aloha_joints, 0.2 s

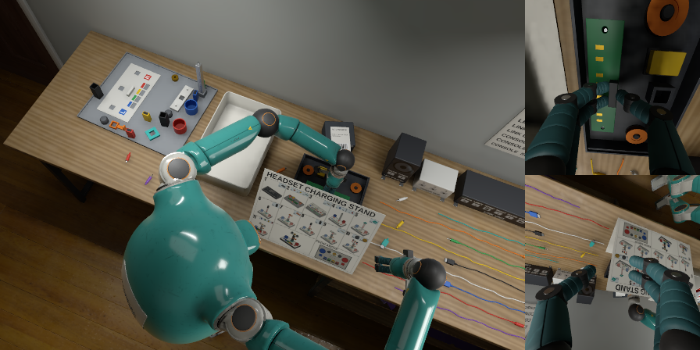R joints 117 87 -85 98 -61 80 63, 495 -275 331, 14 29 -95, -89 46 0, 46, tips 0 -32 145, 12 31 147, -12 31 146. L joints 98 34 -92 64 -81 72 90, 569 83 40, -3 -1 -100, 75 66 -3, 7, tips 0 13 145, 12 -11 146, -12 -11 146. Torso joints 456. Base. Camera -16 -301 1492, 24 34 -91, 88 -47 6
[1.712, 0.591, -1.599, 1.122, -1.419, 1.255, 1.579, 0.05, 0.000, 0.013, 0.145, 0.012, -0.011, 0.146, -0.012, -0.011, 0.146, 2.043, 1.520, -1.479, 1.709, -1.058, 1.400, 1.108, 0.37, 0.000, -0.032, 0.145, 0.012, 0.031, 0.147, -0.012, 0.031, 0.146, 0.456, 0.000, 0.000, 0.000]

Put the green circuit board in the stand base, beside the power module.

[1.712, 0.592, -1.600, 1.124, -1.419, 1.255, 1.580, 0.00, 0.000, -0.002, 0.138, 0.012, 0.001, 0.141, -0.012, 0.001, 0.141, 2.042, 1.520, -1.479, 1.709, -1.058, 1.400, 1.108, 0.37, 0.000, -0.032, 0.146, 0.012, 0.032, 0.147, -0.012, 0.031, 0.146, 0.456, 0.000, 0.000, 0.000]
